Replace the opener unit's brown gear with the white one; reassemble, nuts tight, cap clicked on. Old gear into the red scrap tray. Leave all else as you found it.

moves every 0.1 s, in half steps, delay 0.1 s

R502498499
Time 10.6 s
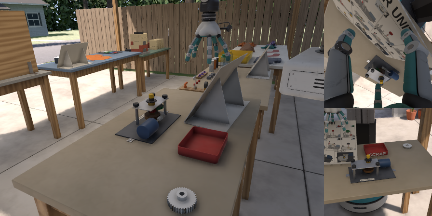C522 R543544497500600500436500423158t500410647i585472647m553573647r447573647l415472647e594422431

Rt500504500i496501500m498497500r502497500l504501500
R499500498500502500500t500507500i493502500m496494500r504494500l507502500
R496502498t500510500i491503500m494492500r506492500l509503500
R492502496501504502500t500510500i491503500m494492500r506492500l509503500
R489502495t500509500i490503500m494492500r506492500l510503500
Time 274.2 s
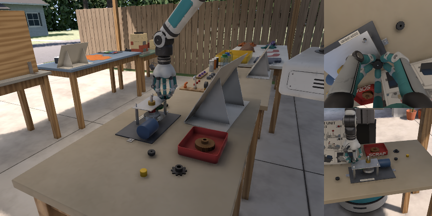C522 R495586495500600500596500473032t500476646i522494646m514518646r485520646l476493646e557458447

Rm501502500
R503492501500484500500t500499500m500501500
R502484499500462500500t500499500i501499500
R502472499500444500500
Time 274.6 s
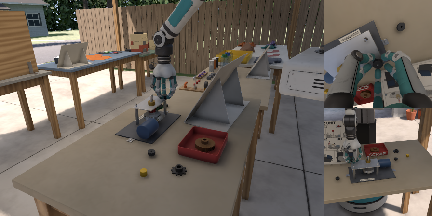C522 R495585495500600500599500485035t500475647i524493647m515520646r485521647l475492647e558457446

R503464501500434500500i500499500r500501500
R505466507500424500500
R505474514500418500500
R503484525500412500500
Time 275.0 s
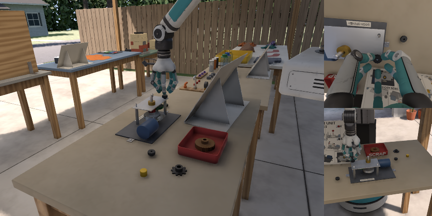C522 R496579496500600500592500539036t500474647i525492647m515520646r485521647l476492647e560454446

R503494537500406500500
R505502550500404500500
R506508559500404500500
R506514562500404500500
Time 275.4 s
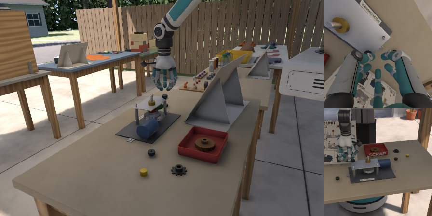C522 R496579506500600500546500589036t500474647i525492647m515520646r485521647l476492647e560459450

R507520563500404500500
R505530560500404500500
R505542553500404500500
R504552541501406502500
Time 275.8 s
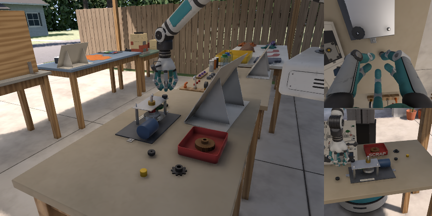C522 R497586519500600499477501597036t500474647i525492647m515521646r485521647l476492647e559471457

R503556529501410502500
R502552518501416502500
R501546509501422502500
R502536503501432502500
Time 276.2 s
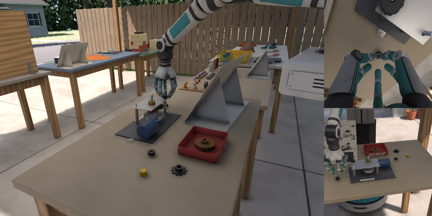C522 R497597523500600499424500566036t500474647i525492647m515521646r485521647l476492647e558481461

R503526501502442499500
R503514501502460499500
R502506499500482500500
hold
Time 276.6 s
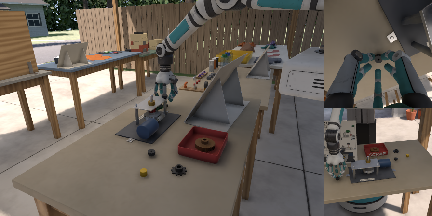C522 R497601523500600500408500540036t500474647i525492647m515521646r485521647l476492647e558485461

hold
R503498501
R500506500501500502500
R498516501
R498524501
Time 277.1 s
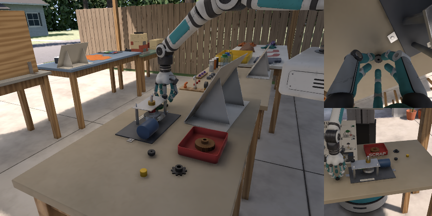C522 R496602524500600500408500540036t500474647i525492647m515521646r485521647l476492647e557487461

R502528499t500502500i498501500m499499500r502498500l502501500
R502524499t500505500i495502500m497496500r503495500l505502500
R502516499t500505500r503495500
Rt500505500i495502500m497496500r504495499l505502500
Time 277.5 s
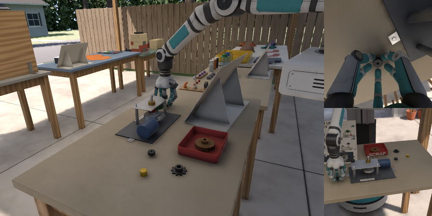C522 R496608524500600500408500540030t500477647i522493647m514519647r486519647l478493647e557491462

Rt500505500i495502500m497496500r504495499l505501500
Rt500505500i495502500m497496500r504495500l506501500
Rt500502499i498501499m499498499r501498499l503501499
Rt500506496i492503495m495493495r505492495l509503495
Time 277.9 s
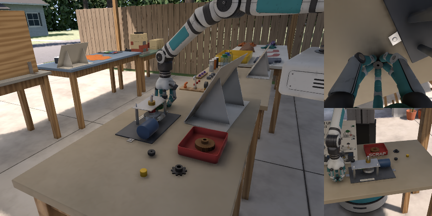C522 R496608524500600500408500540024t500481648i519494648m512516648r489516648l481494648e557491462

Rt500511493i485505491m491487491r509487490l515505490
R503496501t500513492i482506489m488484489r512484488l519506488
R504484499500496500500m489485490r511485489l518505489
R503470498500492500500
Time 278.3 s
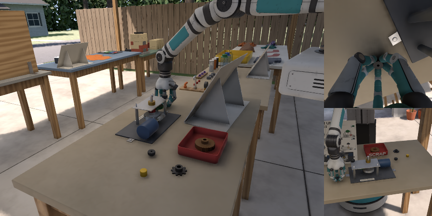C522 R496608524500600500408500540021t500482646i518494646m511515646r489515646l483495646e557490462

R501448497500478500500t500512494
R497430492500462500500
R490412482500450500500
R481410469500442500500
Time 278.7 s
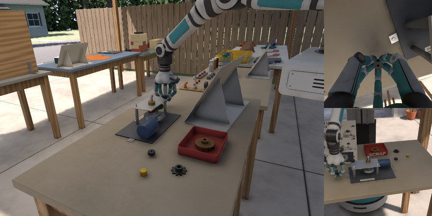C522 R495596523500600500402499520021t500482646i518494646m511515646r489515646l483495646e558479460

R471420454500438500500
R464436444499434498500
R461456439499434498500
R463472443500436500500
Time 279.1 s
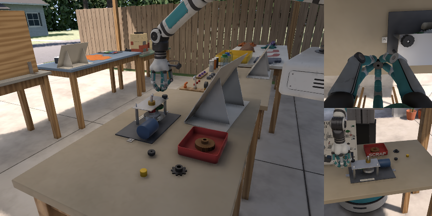C522 R488581513500600500403500474021t500482646i518494646m511515646r489515646l483495646e556469453

R469484451500438500500
R476492461500442500500
R485500474500450500500
R493504486500460500500m488486490l518503490
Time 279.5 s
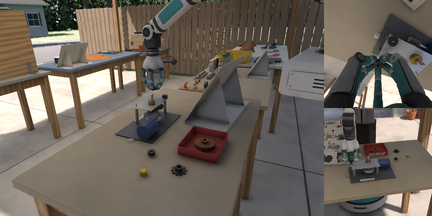C522 R482579503500600500424500435021t500482646i518494646m511515646r489515646l483495646e553467448

R498504494498478501500
hold
R503498501500500500500
hold
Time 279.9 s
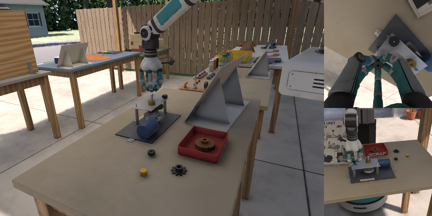C522 R481579502500600500434500425021t500481646i518494646m511515646r489515646l483494646e553468448

hold
hold
R504504499
R506508501
R504510502
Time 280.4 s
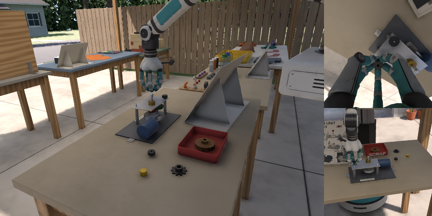C522 R481580502500600500434500425021t500481646i518494646m511515646r489515646l483494646e553468448

R503508501
R502510499
R502510499m490485490r511486490l517504490
R503510501
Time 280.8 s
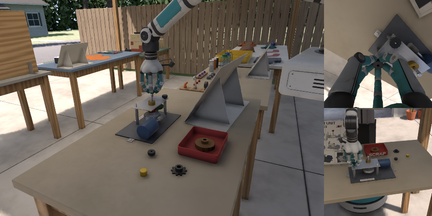C522 R481583502500600500434500425021t500481646i518494646m511515646r489515646l483494646e552470449

R504508499
R504508499
R503510501
hold
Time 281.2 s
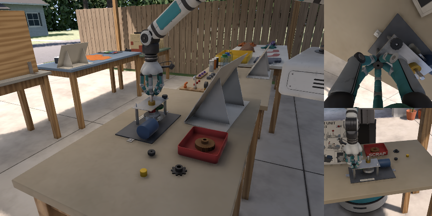C522 R481585502500600500434500425021t500481646i518494646m511515646r489515646l483495646e552471449

hold
R503498501
hold
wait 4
R503498501500544500500
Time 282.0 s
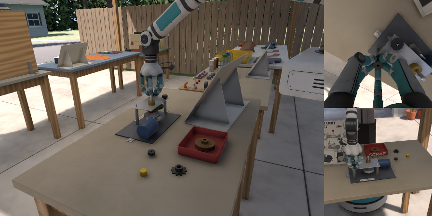C522 R481585502500600500434500425021t500481646i517494646m511515646r489515646l483495646e552471449

R503498501500588500500
R504498499501608502500
R504498499501610502500
R504500499498610501500
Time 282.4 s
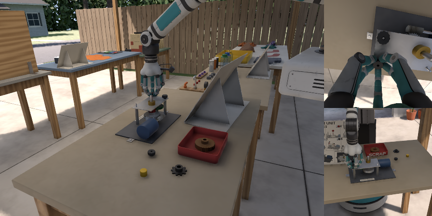C522 R481585502500600501401500487021t500482646i517494646m512515646r490515646l482495646e552471449

R503500501498608501500i483507490m488486490
R503500501500608500500
R504500499500610500500
R503500501498610501500
